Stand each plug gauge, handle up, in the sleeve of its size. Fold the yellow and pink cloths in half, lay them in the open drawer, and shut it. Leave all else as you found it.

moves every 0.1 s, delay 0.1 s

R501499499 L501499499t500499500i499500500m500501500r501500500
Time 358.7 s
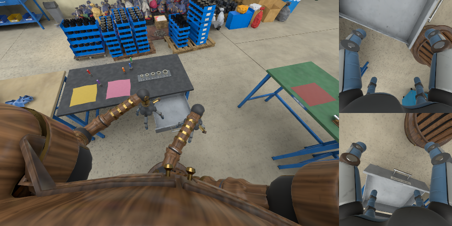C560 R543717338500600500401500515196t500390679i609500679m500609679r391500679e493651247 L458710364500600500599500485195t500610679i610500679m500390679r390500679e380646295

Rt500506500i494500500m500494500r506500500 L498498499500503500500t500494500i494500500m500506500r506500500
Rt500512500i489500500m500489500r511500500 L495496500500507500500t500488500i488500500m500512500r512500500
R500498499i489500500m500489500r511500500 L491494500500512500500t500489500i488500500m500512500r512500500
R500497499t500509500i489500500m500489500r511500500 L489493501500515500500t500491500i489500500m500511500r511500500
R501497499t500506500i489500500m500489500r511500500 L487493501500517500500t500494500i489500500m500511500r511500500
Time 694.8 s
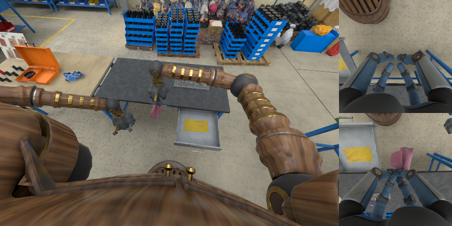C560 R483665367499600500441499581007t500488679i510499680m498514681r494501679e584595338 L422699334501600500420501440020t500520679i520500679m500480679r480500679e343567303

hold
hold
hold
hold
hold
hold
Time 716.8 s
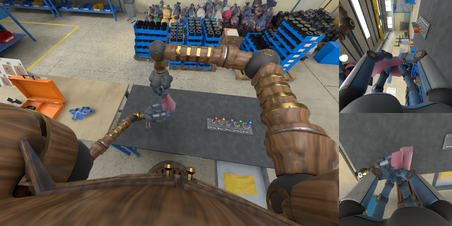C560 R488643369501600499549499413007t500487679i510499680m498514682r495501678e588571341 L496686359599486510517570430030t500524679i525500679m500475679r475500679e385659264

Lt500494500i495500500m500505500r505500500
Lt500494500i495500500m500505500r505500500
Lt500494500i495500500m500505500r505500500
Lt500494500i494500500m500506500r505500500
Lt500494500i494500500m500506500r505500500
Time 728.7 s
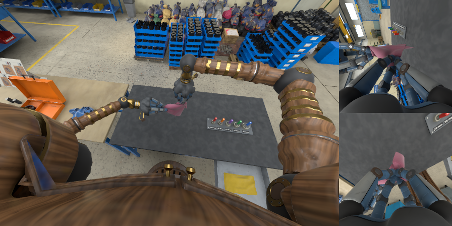C560 R522657365500600499500499400007t500487679i509499680m498514682r495501678e619579327 L489677361595532501477570433000t500506682i513500684m497489684r486497682e355626285

R501499499
hold
hold
hold
hold
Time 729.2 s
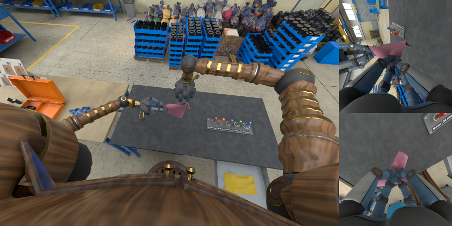C560 R523657365501600499499499400007t500487679i509499680m498514682r495501678e619580327 L489677361594533501476570432000t500506682i513500684m497489684r486497682e355625286

hold
Rt500510494i485501490m502480488r512499492
Rt500501497i496501495m502491493r500499497
Rt500490500i513501500m502506496r486499500
Rt500488501i519501502m502515500r476499504
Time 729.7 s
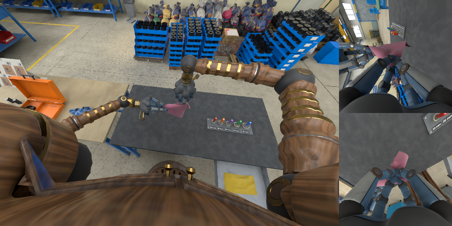C560 R523657365501600499499499400007t500487679i510499679m498514681r494501678e619580327 L489677361594533501476570432000t500506682i513500684m497489684r486497682e355625286

Rt500489501i517501501m502513499r481500502
Ri509500500m500509500r489500501
Ri502500499m500502499
hold
Ri499500500
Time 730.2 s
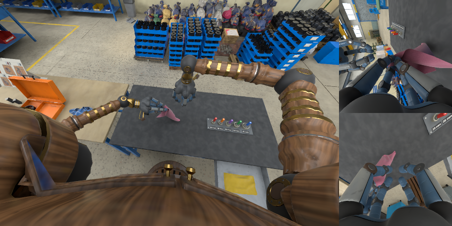C560 R523657365501600499499499400032t500474679i526500679m500526678r474500679e619580327 L489677361594533501476570432000t500506682i513500684m497489684r486497682e355625286

hold
R502499498500503500500 L500496499500500502500
R504499497500508500500 L498491499501501507500
R506500496500513500500e505501497 L497485500501502511500
R508500495501516500500 L497480501501502515500e488451534
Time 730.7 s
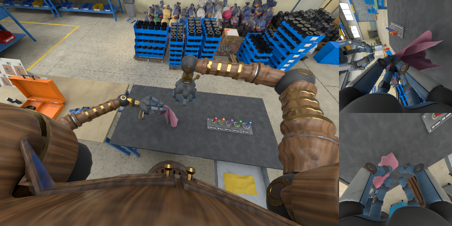C560 R524657365501600499493499400033t500474679i526500679m500526679r474500679e620580326 L489676361593538501472569433000t500506682i513500684m497489684r486497682e353620289

R508499495501518500500 L496478501502502517500e491448534
R508499495500518501500 L496477500502503517500e495448533
R508499495500518501500 L496477500502503517500e501446535
R508500494500518500500 L496477500502503517500
R508500494500518500500 L496477501502503517500
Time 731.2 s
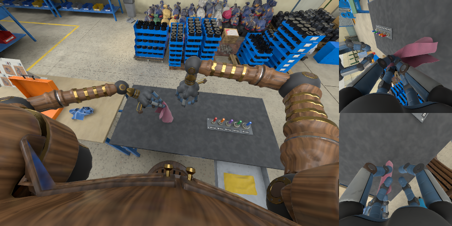C560 R528657362500600500457500410033t500474679i526500679m500526679r474500679e625582322 L485664362575567498447557437000t500506682i513500684m498489684r486496682e349583310

R508499495500518500500 L496477501501502517500
R509499496500518500500e502503497 L497477500501502517500e521438533
R509499495500518500500 L498475501501502518500
R508499495500518500500 L499472501501502518500
R506500495500518501500 L500470500501501517500
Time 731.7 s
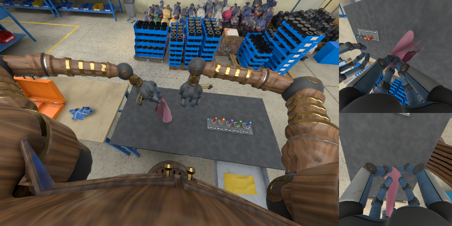C560 R532657360500600500431500428033t500474679i526500679m500526679r474500679e628584319 L482654363552586498431540440000t500506682i513500684m498489684r486496682e357554324

R504501495499518502500 L500469500501500517500e535447520
R503501496498517503500 L500469501500500518500e537452519
R502502497497517503500 L500468502500500518500e531472517
R501503497497517504500 L501468502500499517500e526491517
R501502497497517504500 L500471501500499516500e523499517
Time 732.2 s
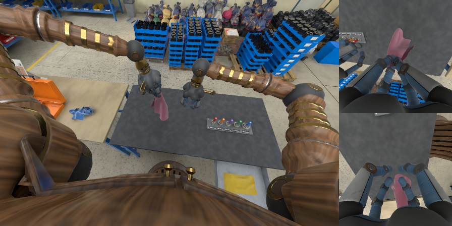C560 R533658359496600497410495456033t500474679i526500679m500526679r474500679e630589316 L480637364521598499421516441000t500505682i513500684m498489684r486496682e373528333

R500502497497517504500 L500476500500500514500e520502516
R500502496497517504500 L500483500500500510500e516504513
R501502496497517504500 L500493499500500505500
R500502496497518504500
R500502496497518504500
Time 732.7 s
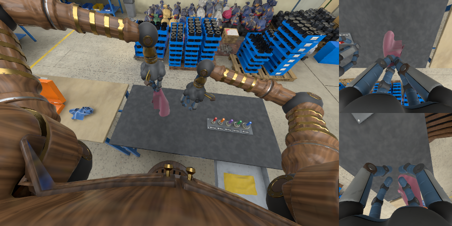C560 R533659357486599495402486489033t500474679i526500679m500526679r474500679e634596310 L479626365500600500420500440000t500505682i513500684m498489684r486496682e381527339

R500502497497517504500e505511490
R500502497497517504500
R500502496497517504500 L500499499
R501502496497517504500
R501502496497517504500
